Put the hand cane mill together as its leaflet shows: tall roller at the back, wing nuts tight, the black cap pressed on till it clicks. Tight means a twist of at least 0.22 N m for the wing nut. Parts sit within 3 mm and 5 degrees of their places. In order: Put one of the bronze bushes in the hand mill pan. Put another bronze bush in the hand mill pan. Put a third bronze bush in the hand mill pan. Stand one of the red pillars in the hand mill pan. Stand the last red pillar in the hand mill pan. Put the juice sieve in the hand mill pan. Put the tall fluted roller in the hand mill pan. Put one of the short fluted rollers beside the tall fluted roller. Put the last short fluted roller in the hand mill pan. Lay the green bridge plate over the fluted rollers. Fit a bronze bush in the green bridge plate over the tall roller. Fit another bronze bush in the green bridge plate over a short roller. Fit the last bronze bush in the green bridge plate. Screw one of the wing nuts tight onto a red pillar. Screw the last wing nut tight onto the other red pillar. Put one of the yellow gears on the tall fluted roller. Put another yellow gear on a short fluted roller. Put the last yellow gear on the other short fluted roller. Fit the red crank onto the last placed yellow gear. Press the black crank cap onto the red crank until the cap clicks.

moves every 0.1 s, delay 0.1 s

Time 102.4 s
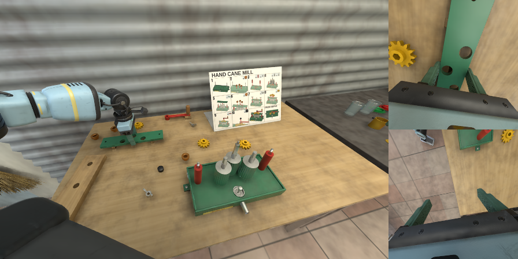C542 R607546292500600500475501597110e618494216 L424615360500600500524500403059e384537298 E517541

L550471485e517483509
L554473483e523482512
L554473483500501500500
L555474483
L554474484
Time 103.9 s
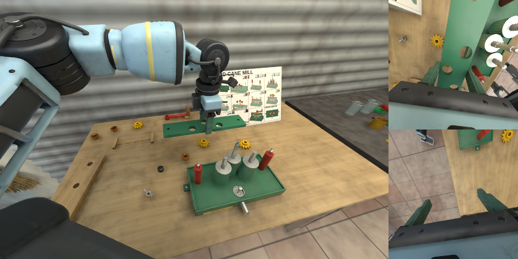C542 R607546292500600500475500597110e618494216 L512573336500600500524500403059e443514309 E517541

L538488488
L523499493
L509502497
hold
hold
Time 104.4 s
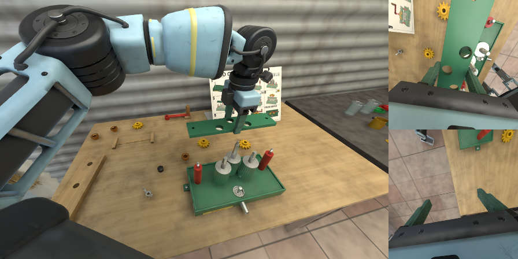C542 R607546292500600500475501597110e618494216 L527570332500600500524500403059e454513307 E517541

hold
hold
L500499500
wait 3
L502498489
L505499477
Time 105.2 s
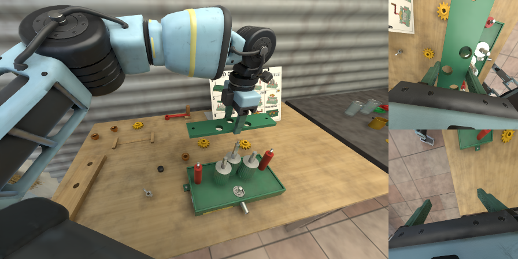C542 R607546292500600500475500597110e618494216 L527570330500600500524500403059e453513307 E517541

L507499468
L507499464
L506498470
L504499480
L502501490
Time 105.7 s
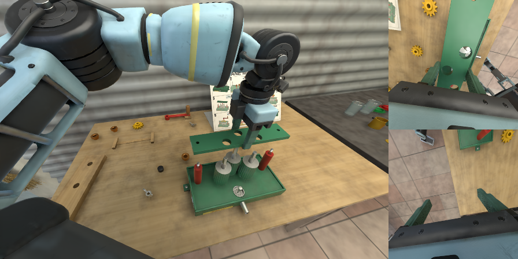C542 R607546292500600500475500597110e618494216 L531570316500600500524500403059e454510305 E517541

L501504497
L500509500
L500514500
L500518500
L500518500e502505502
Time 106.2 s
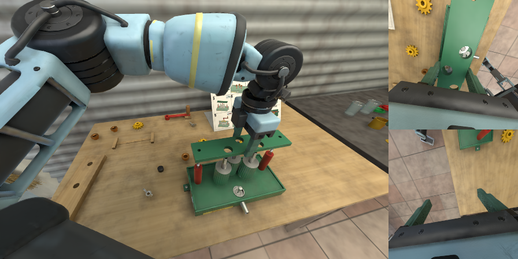C542 R607546292500600500475500597110e618494216 L531577314500600500524500403059e455513306 E517541

L500516500
L500513499
L499507499
hold
L500498500
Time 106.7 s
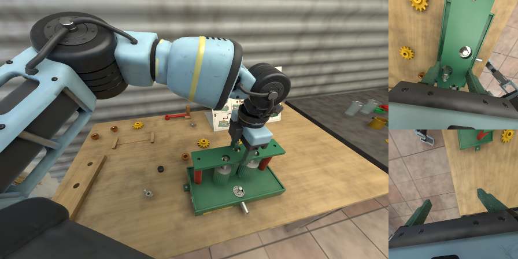C542 R607546292500600500475500597110e618494216 L531583314500600500524500403059e455515307 E517541

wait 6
L500499500
L499501500
L499502500
L500502500
L500502500
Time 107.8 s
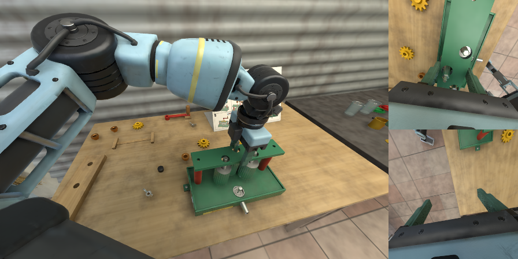C542 R607546292500600500475500597110e618494216 L531584314500600500524500403059e455516308 E517541

L500503500
L500504500
L500505500500500500500
L499504500
L500504500
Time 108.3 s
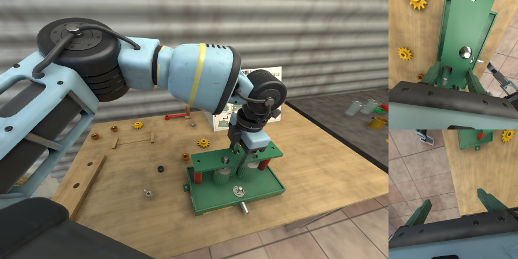C542 R607546292500600500475500597110e618494216 L531587314500600500524500403059e455517308 E517541

L500504500
L499506500
L500499500500500500500
hold
hold
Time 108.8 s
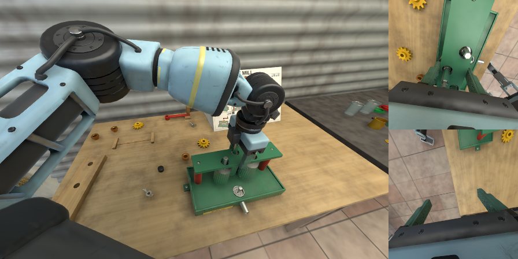C542 R607546292500600500475501597110e618494216 L531588314500600500524500403059e455517308 E517541

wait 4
L500500500500500501500
L499501500
hold
L499502500
hold
L500502500
L499502499
hold
L498502501
L499502501
L500502501
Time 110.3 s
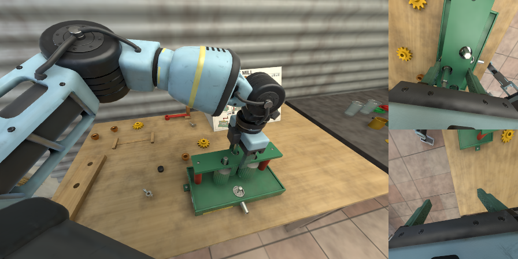C542 R607546293500600500475500597110e618494216 L531588314500600500524500403059e455518308 E517541

hold
L501501501
hold
L502502500
hold
L501501499
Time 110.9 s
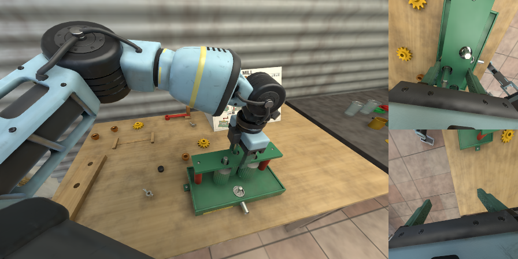C542 R607546292500600500475500597110e618494216 L531588314500600500524500403059e456518308 E517541

hold
L500501498
hold
L499502499
hold
L498501500
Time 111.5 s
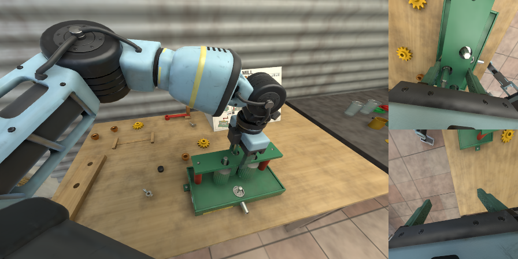C542 R607546292500600500475500597110e618494216 L531588314500600500524500403059e456517308 E517541

L497501501
L499500502
L500500500
L500500500
L500501500
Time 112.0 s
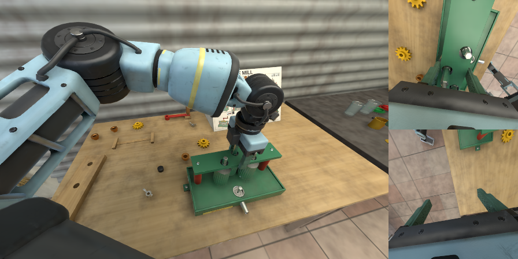C542 R607546292500600500475500597110e618494216 L531589314500600500524500403059e455518308 E517541

L500501500
L500502500500500499500
L500503500
L500503500
L500503500
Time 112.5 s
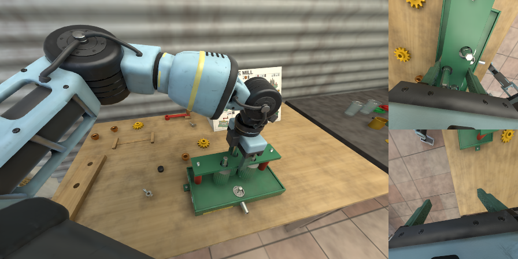C542 R607546292500600500475500597110e618494216 L531591314500600500524500403059e455519309 E517541

L500504500
L500504500500500500500
hold
L500504500500500501500
hold
L499503500499500501500
hold
L500499500500500500500
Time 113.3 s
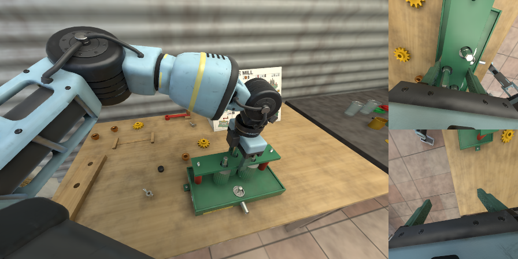C542 R607546292500600500475500597110e618494216 L531591314500600500524500403059e455519309 E517541

hold
hold
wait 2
L500500500500500500513
hold
hold
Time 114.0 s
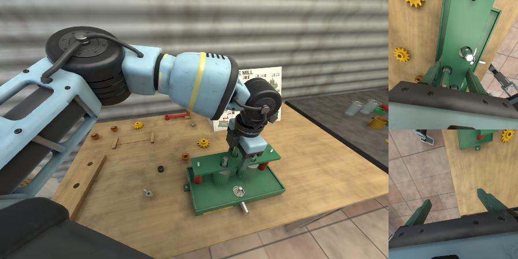C542 R607546292500600500475500597110e618494216 L531591314500600500524500403072e455519309 E517541

hold
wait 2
L500483500
L500463500501500500478
L498449501
L491448502
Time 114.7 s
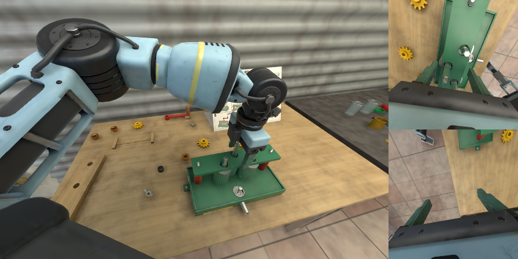C542 R607546292500600500475500597110e618494216 L531580314500600500524500403066e454513307 E517541

L471471510
L452500517e454496507
L442514521e446503508
L441515520e446508506
L442517519e446511503
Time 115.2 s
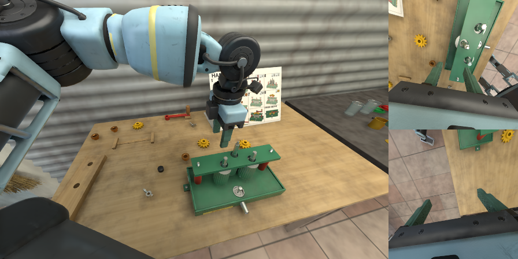C542 R607546292500600500475500597110e618494216 L509573321500600501524500403050e430511308 E517541

L442516520e448512499
L443516520e450512495
L442516520e451514492
L442515520e452515489
L442516519e456516487
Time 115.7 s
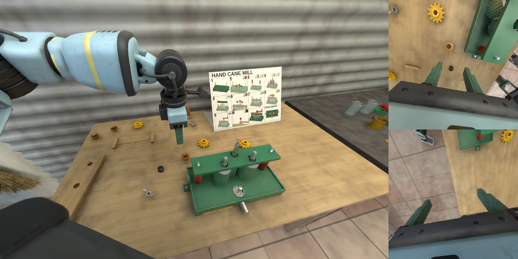C542 R607546292500600500475500597110e618494216 L477582331500600500524500403050e401519305 E517541

L443516519e460516485
L443516520e461518483
L442516520e465517482
L442516520e468516481
L442516520e473515482
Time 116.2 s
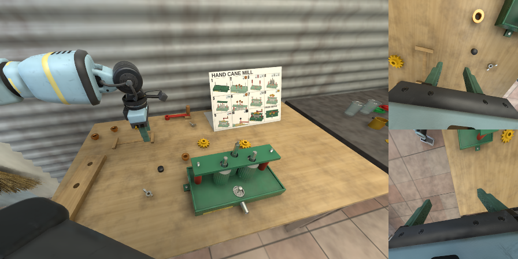C542 R607546292500600500475500597110e618494216 L442591342500600500524500403050e381528295 E517541

L442516520e477514483
L442516520
L443516520
L443516520
L442516520
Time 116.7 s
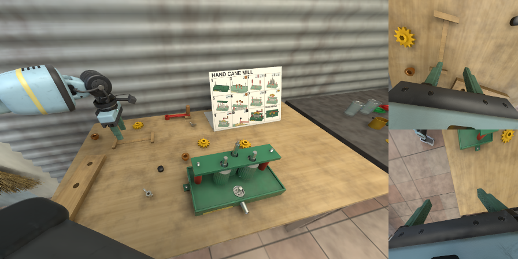C542 R607546292500600500475500597110e618494216 L412599352500600500524500403050e371536286 E517541

L443516520e496506497
L443516520e499504500
L444515520e503505505
L447516519
L459515515
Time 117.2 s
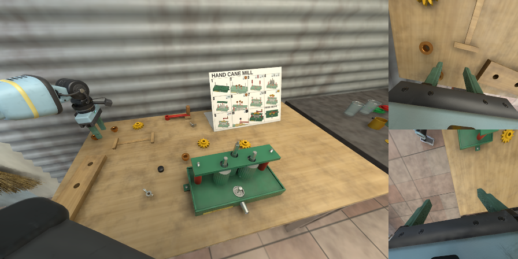C542 R607546292500600500475500597110e618494216 L380608362500600500524500403050e371540287 E517541

L474512510
L489506505
L497502502
hold
hold
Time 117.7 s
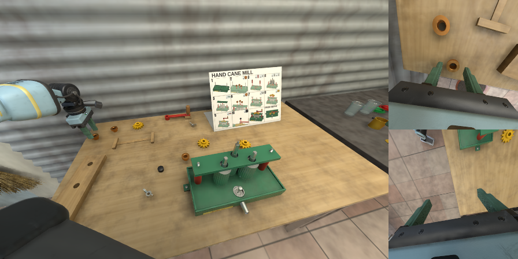C542 R607546292500600500475500597110e618494216 L370613365500600500524501403050e373542289 E517541

hold
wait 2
L501505500
L501510500
L500511500
L500509500
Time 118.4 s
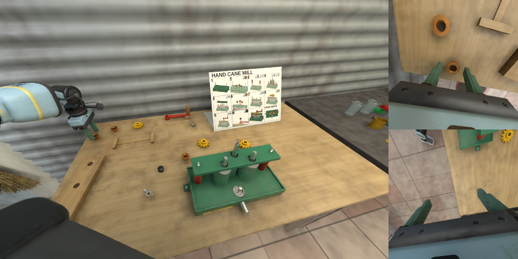C542 R607546292500600500475500597110e618494216 L370616365500600500524501403050e373543290 E517541

L500505500
L500502500
hold
L500500500499500500460
L500500500499500500460
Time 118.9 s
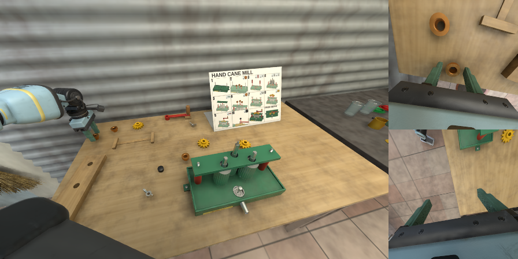C542 R607546292500600500475500597110e618494216 L370617365500600500524500403034e373543290 E517541

L501500500500500500460
hold
hold
hold
L506485498
L516471495
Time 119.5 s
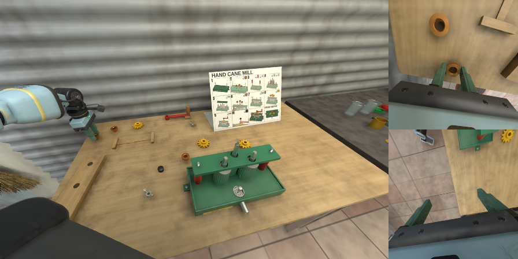C542 R607546292500600500475500597110e618494216 L371617365500600500524500403033e373542289 E517541

L533471489
L549478484e494488490
L556482482
L558482481
L557483481
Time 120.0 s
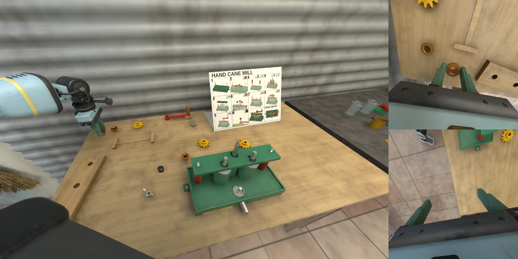C542 R607546292500600500475500597110e618494216 L394603358499600500524501403033e370537286 E517541

L557482481500501499500
L558482481e511486509
L558482481
L557483482
L557483482499500500500
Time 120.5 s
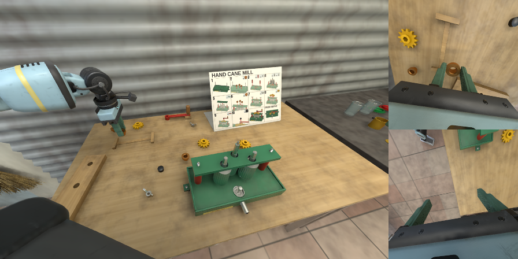C542 R607546292500600500475500597110e618494216 L426593349500600501523501403033e376530291 E517541

L557483482
L556483481e529481517
L557482481500501500500
L557482482
L557483482
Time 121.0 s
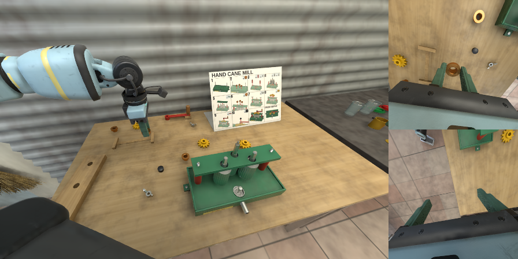C542 R607546292500600500475500597110e618494216 L457584339499600500522500403033e393521301 E517541

L557483482e542481513
L556482482
L556482481
L557483481500501499500
L557483482e550486503
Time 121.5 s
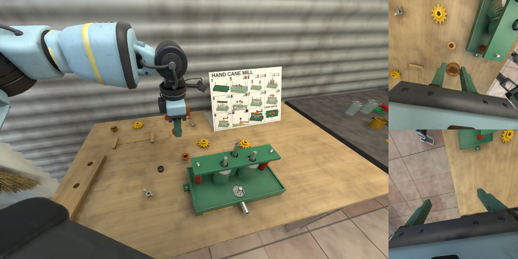C542 R607546292500600500475501597110e618494216 L492573328500600500522500402033e418513308 E517541

L556483482e551486499
L556482482e552489496
L556484482e552494494
L554488483e551496491
L540498487
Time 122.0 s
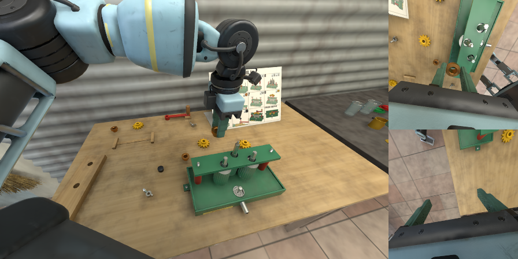C542 R607546292500600500475501597110e618494216 L523565319500600500522500402033e447508306 E517541

L525506492
L511506497
L502503499
hold
hold
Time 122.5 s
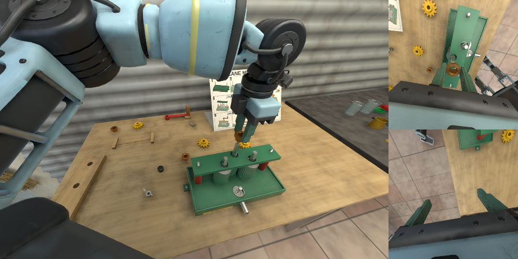C542 R607546292500600500475500597110e618494216 L530567317500600500521500402033e454509305 E517541

hold
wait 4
L500501501
L501504501
L501511501
L500517500
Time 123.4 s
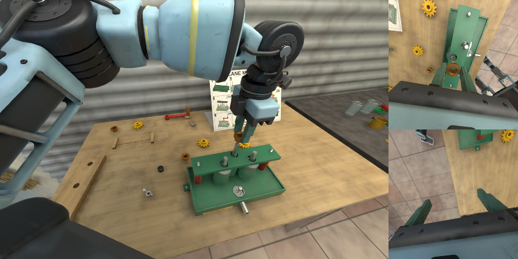C542 R607546292500600500475500597110e618494216 L530568317500600500522500402033e454510305 E517541

L499521500
L500522500
L500520500
L500516500
L500509500
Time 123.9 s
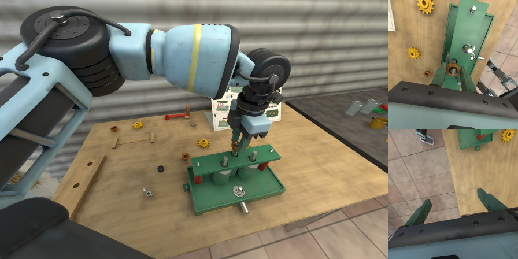C542 R607546292500600500475500597110e618494216 L530580317500600500521500402033e454515307 E517541

L500503500
hold
hold
L500500500
L500502500
L500504500
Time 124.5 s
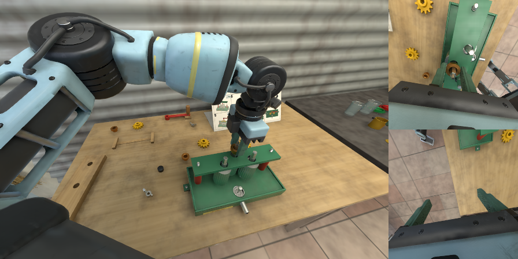C542 R607546292500600500475500597110e618494216 L530582317500600500521500402033e454515308 E517541

L500505500
L500505499
L500505499
L500504500
L500504500
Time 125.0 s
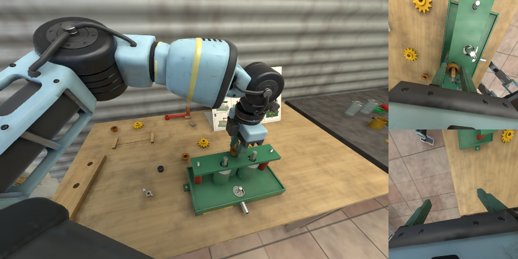C542 R607546292500600500475500597110e618494216 L530584317500600500522500402033e454517308 E517541

L500505500
L500506500
L500505500
L500504500
L500503500500501500513
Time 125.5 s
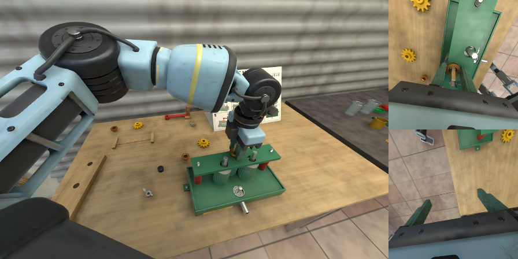C542 R607546292500600500475500597110e618494216 L530587317500600500521500402033e454518309 E517541

hold
hold
hold
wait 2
L500482500e500489496
L499464501500500500504e498481493
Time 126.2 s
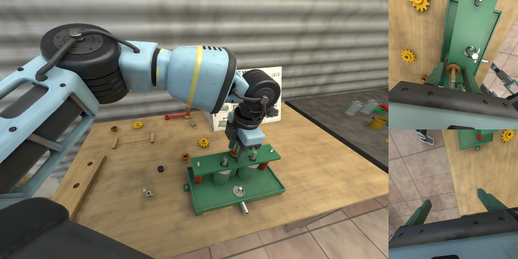C542 R607546292500600500475500597110e618494216 L530582317500600500521500402046e454517308 E517541

L491455504e490479494
L479459509e480482497
L463479518e466491503
L451502524e455502508
L446514526e451508508
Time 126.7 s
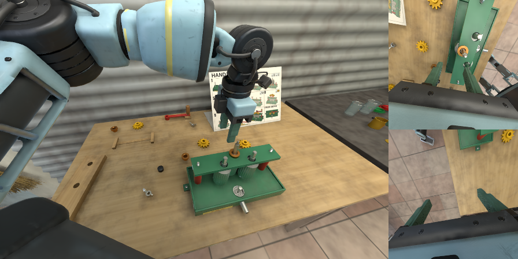C542 R607546292500600500475500597110e618494216 L515570324500600500521500402050e439510308 E517541

L445517526e451510505
L446518525e453511502
L446518525
L446518525
L446518526
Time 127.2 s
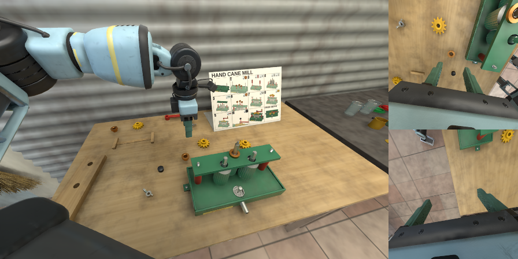C542 R607546292500600500475500597110e618494216 L482581339500600500521500402050e413517308 E517541

L446518526
L446517526e465512491
L446518525e468512490
L446517526e471513490
L446518526e476513491
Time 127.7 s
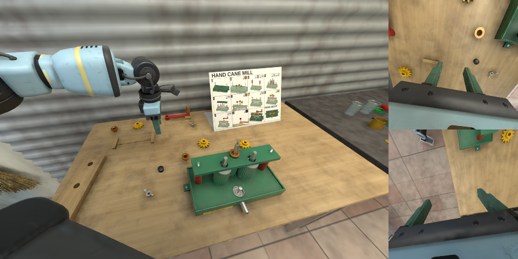C542 R607546293500600500475500597110e618494216 L454590351500600500521500402050e394525303 E517541

L446517526
L446518525
L446518525
L447518525
L447517526
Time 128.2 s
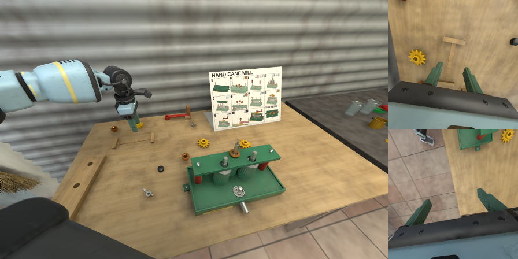C542 R607546292500600500475500597110e618494216 L421601366500600500521500402050e385533299 E517541

L447517526e499511502
L446518526e504509505
L448517525
L451516524
L463515519
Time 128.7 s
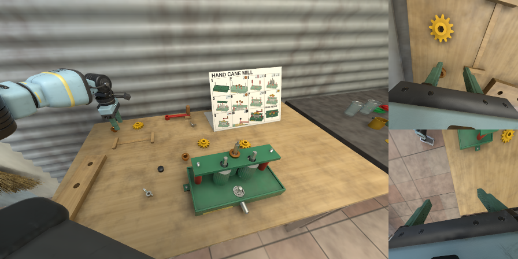C542 R607546292500600500475500597110e618494216 L392610378500600500521500402050e388540302 E517541

L475514512
L489508506
L498502503
hold
L500500500
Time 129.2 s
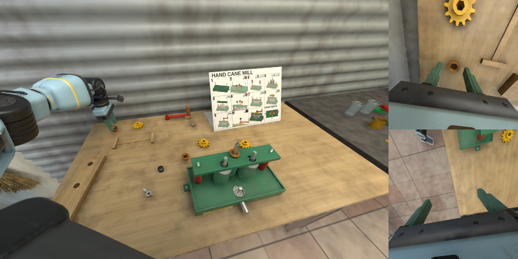C542 R607546292500600500475500597110e618494216 L388613381500600500521500402050e392544305 E517541

hold
hold
hold
L500505500500499500500
L500510499
L500512499
